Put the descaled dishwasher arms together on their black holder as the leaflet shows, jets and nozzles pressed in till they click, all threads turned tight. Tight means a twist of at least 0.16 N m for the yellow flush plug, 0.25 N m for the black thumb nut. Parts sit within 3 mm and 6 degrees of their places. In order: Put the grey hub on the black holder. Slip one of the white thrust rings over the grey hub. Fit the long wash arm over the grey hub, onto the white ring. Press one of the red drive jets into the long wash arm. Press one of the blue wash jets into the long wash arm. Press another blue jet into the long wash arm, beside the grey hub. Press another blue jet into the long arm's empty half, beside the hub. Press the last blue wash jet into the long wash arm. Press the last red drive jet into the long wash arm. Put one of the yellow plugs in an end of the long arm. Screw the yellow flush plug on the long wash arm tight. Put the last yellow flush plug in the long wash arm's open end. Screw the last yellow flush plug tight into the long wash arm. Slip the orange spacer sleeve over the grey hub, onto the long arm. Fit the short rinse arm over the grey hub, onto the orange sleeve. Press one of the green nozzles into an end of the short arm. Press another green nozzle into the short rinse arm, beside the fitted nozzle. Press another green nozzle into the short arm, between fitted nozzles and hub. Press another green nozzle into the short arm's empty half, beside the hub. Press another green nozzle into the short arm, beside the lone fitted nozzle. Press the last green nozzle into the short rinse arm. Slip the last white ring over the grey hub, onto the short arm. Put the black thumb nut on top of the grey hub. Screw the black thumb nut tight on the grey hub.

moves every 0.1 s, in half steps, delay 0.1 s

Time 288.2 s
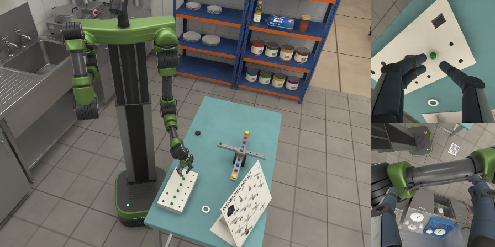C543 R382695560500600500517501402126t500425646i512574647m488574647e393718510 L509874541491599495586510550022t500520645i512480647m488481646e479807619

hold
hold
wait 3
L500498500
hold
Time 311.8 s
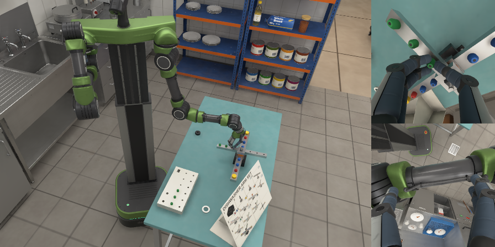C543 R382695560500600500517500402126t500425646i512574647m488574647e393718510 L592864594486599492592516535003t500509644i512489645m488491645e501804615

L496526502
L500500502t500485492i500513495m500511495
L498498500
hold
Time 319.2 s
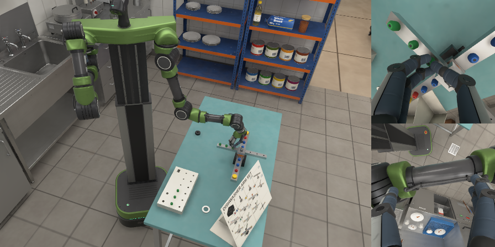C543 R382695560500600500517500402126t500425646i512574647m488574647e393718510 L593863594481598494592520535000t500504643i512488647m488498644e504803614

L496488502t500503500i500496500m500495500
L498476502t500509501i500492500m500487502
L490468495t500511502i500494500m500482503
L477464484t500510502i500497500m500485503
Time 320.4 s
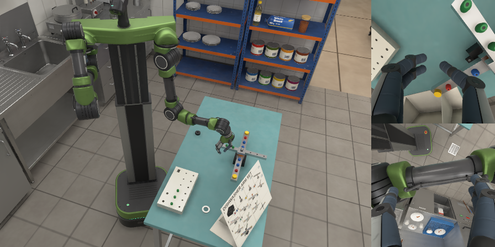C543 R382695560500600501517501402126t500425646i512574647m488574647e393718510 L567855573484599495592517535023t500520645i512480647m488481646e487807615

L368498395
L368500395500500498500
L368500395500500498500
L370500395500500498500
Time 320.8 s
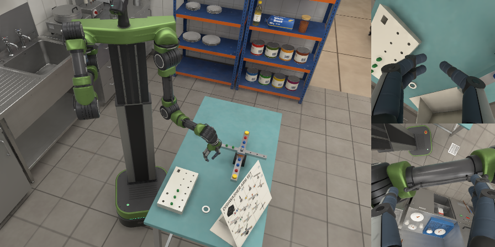C543 R382695560500600500517500402126t500425646i512574647m488574647e393718510 L546855556486599496593515535023t500521645i512480647m488481646e482807617

L370500395500500498500
L370502395500500498500
L375518398500500498500
L381540404
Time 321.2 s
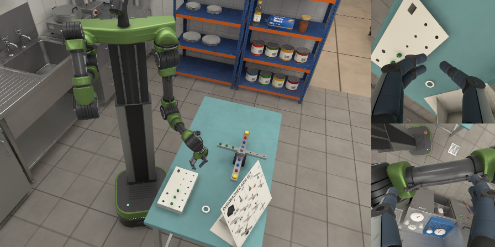C543 R382695560500600500517500402126t500425646i512574647m488574647e393718510 L526855539488599496593512535023t500521645i512480647m488481646e482807614

L390564411500500498500
L399584418
L416586433
L440574453
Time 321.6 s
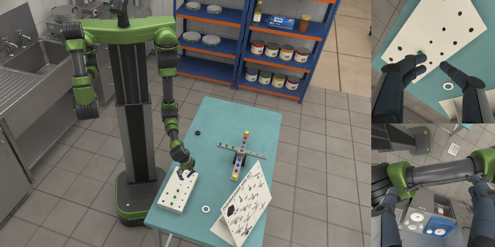C543 R382695560500600500517500402126t500425646i512574647m488574647e393718510 L508863524490599497593510535023t500521645i512480647m488481646e481806605

L464550473
L483526487
hold
hold
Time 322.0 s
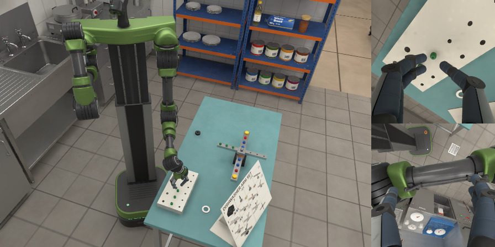C543 R382695560500600500517501402126t500425646i512574647m488574647e393718510 L500873518490599497593510535023t500521645i512480647m488481646e481804599

hold
hold
L500512500
L500526500
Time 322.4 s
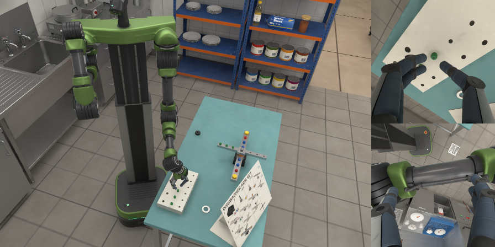C543 R382695560500600500517500402126t500425646i512574647m488574647e393718510 L500874517490599497593511535023t500521645i512480647m488481646e481804599

L502542502
L502550502
L502544502498500498500
L500534502t500497500i500505499m500503500
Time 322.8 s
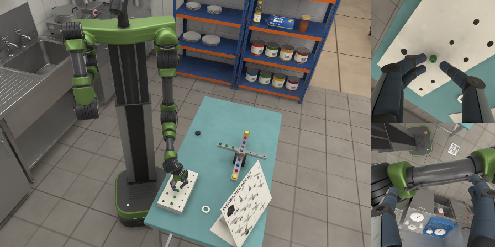C543 R382695560500600500517501402126t500425646i512574647m488574647e393718510 L500879517490599497593511535023t500521645i512480647m488481646e481804597

Lt500496500i500506499m500504500
Lt500496500m500504500
Lt500496500i500505500m500504500
Lt500496500i500504500m500504500
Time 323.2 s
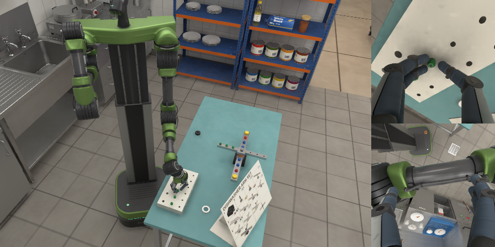C543 R382695560500600500517500402126t500425646i512574647m488574647e393718510 L500883517491599496593510535015t500517645i512485646m488484646e481804597

L498502502i500504500m500504500
Lt500497501i500505500m500504500
Lt500501501i500499500m500505500
Lt500497499i500503499m500503499
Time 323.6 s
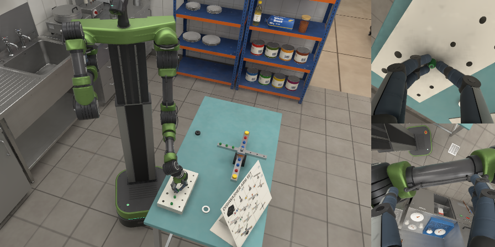C543 R382695560500600500517500402126t500425646i512574647m488574647e393718510 L500884517491599496593510535008t500513645i512489647m488487647e481804597

Lt500490495i500508496m500507496
Lt500483492i500514494m500512494
Lt500484492i500514494m500512494
Lm500512495
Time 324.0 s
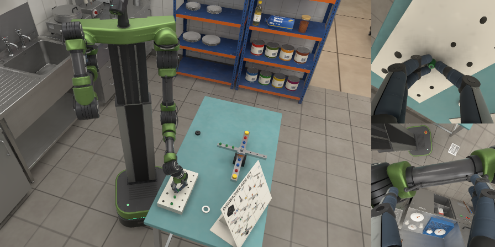C543 R382695560500600500517501402126t500425646i512574647m488574647e393718510 L500884517491599496593510535004t500511644i512490646m488490646e481804597

L500492502
L500484502
L500476502
L502474504
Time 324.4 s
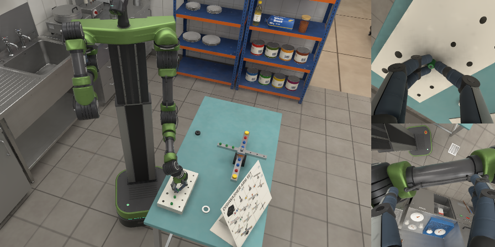C543 R382695560500600500517501402126t500425646i512574647m488574647e393718510 L500883517491599496593510535004t500511644i512490646m488490646e481804597

L517472513
L540468523
L574458542
L603448557
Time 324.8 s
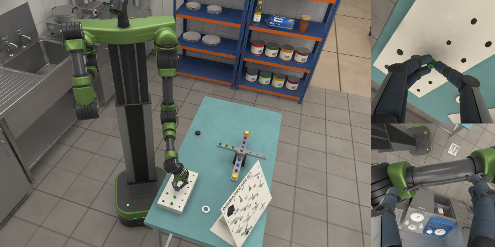C543 R382695560500600500517501402126t500425646i512574647m488574647e393718510 L502879518491599496593510535004t500511644i512490646m488490646e481805599

L625438571
L633434575
L637432576
L637432578
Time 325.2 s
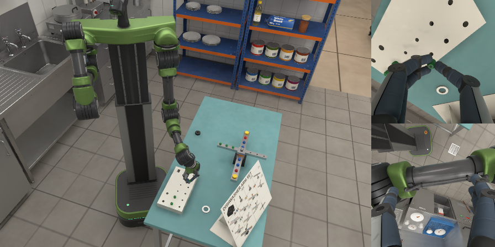C543 R382695560500600500517501402126t500425646i512574647m488574647e393718510 L520870528490599495593511535004t500511644i512490646m488490646e483806607

L637430576
L637430576
L637432576
L637432578
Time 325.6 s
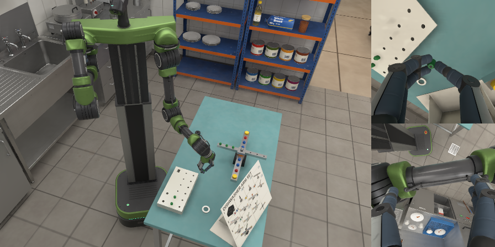C543 R382695560500600500517501402126t500425646i512574647m488574647e393718510 L542859540490599495593511535004t500511643i512490646m488490646e486806609

L637430578
L637430578
L637430576
L637430576
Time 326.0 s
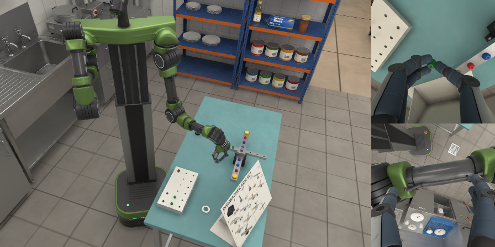C543 R382695560500600500517501402126t500425646i512574647m488574647e393718510 L565848552490599495593511535004t500511643i512490646m488490646e492805608

L637430576
L637430576
L637430578t500486494i500514494
L635430579
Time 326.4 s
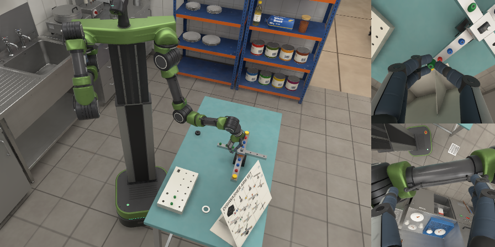C543 R382695560500600500517500402126t500425646i512574647m488574647e393718510 L587838563490599495593511535004t500511643i512490646m488490646e505802604

L635430577
L629432575
L608440563
L583454549
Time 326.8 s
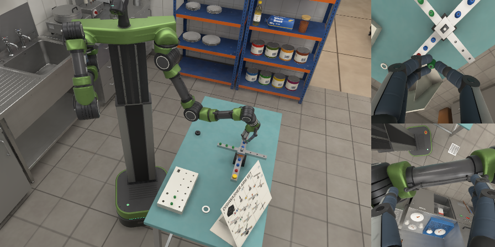C543 R382695560500600500517500402126t500425646i512574647m488574647e393718510 L609827575490599496593511535004t500511644i512490646m488490646e522795603

L549470530
hold
hold
hold
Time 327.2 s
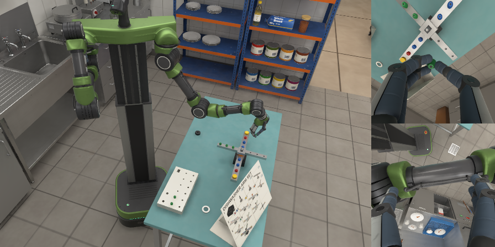C543 R382695560500600500517500402126t500425646i512574647m488574647e393718510 L620821581490599496593511535004t500511644i512490646m488490646e531789604

hold
hold
hold
hold
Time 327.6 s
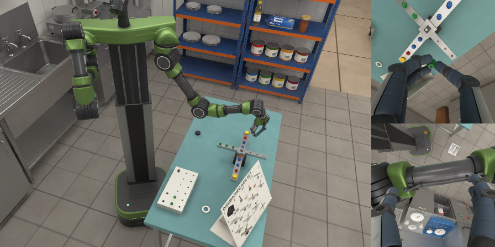C543 R382695560500600500517501402126t500425646i512574647m488574647e393718510 L620821581491599496593510535004t500511644i512490646m488490646e531789604

L496498502
L494498503
hold
hold
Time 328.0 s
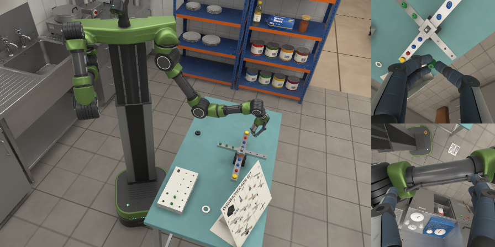C543 R382695560500600500517500402126t500425646i512574647m488574647e393718510 L620821581491599496593510535004t500511644i512490646m488490646e531790604

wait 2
R496502502 L498500502
R496512502e502516500 L498510502e502510498
R496528502e502530500 L498524502e502526498
R496544502e502548500 L496542502e502542498
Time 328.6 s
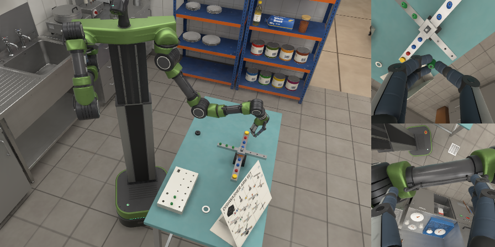C543 R382695560500600500517500402126t500425646i512574647m488574647e393718510 L620822581491599496593510535004t500511644i512490646m488490646e530790604

R496558502e502562502 L496556502e500552498
R496566502e502568502 L496564502e498556498
R496564502e502566502 L498562502e500556498
R496562502e502564502 L498560502e500556498
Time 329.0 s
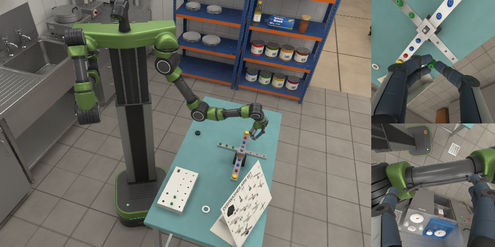C543 R382704560500600500517501402126t500425646i512574647m488574647e393727510 L620830582490599496593510535004t500511644i512490646m488490646e530797604

R496558504e502560500 L498556502e502556498
R496556504e502560500 L496554502e502556498
R496554504e502558500 L496552502e502556498
R496554502e502558500 L496552502e502556498
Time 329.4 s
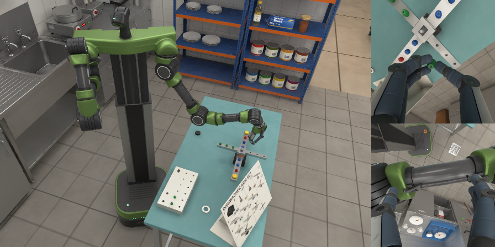C543 R382714560500600500517500402126t500425646i512574647m488574647e393737511 L620840582490599496593510535004t500511644i512490646m488490646e530807604

R496556502e500558500 L498554500i500515493e502556498
R496556502e500560500 L498554500e502556498
R496556502e500560500 L498554500e502556498
R496550502e502554500 L496548502e504554498
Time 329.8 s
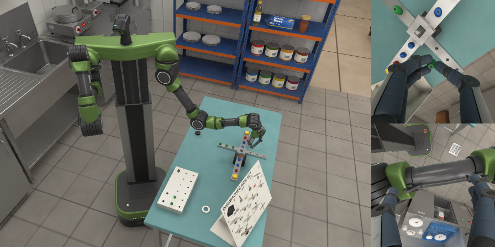C543 R382723560500600500517500402126t500425646i512574647m488574647e393746511 L620849582490599496593510535004t500511644i512490646m488490646e530816604

R496540502e502542500 L496536502e504548498
L498520502e504532498
L498508502
hold
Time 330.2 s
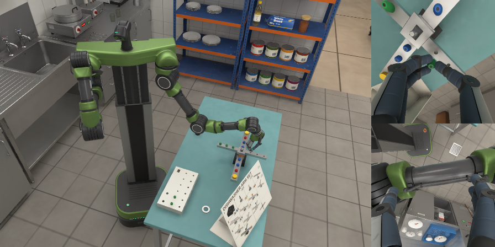C543 R382729560500600500517500402126t500425646i512574647m488574647e393753510 L620856581491599496593510535004t500511644i512490646m488490646e530824604

hold
hold
L498500504
L499500508
L499502512500502502500
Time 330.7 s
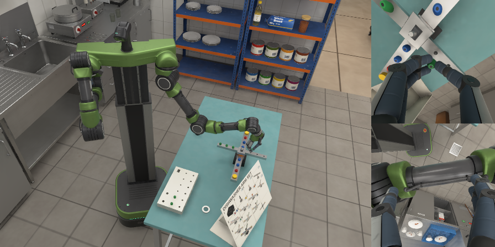C543 R382730560500600500517500402126t500425646i512574647m488574647e393753510 L620856582491599496593510535004t500511644i512490646m488490646e531825604

L497502516
L497504514
L497508510
L499512506
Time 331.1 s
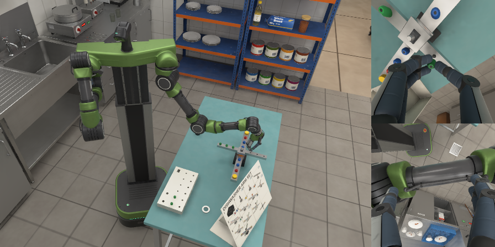C543 R382730560500600500517500402126t500425646i512574647m488574647e393753510 L620857584490599496593511534004t500511644i512490646m488490646e531825605

L498514502
L498514502
L498512502
L498512502
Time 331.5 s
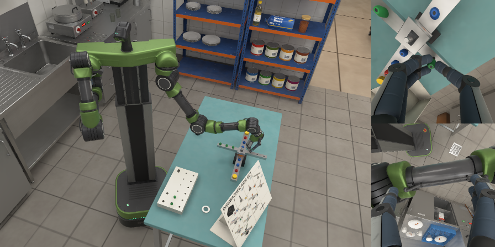C543 R382730560500600500517500402126t500425646i512574647m488574647e393753510 L620859584489599496593511534004t500511644i512490646m488490646e530825605

L498512502500500502500
L498514500500500504500
L500514500503500508500
L502512500503500510500
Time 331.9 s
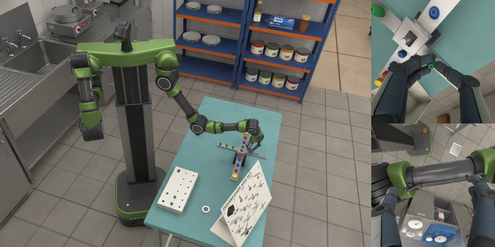C543 R382730560500600500517500402126t500425646i512574647m488574647e393753510 L621862584488599496593512534003t500511644i512491646m488490646e530825605

L500514500
L500514500
L498518502
L496520502
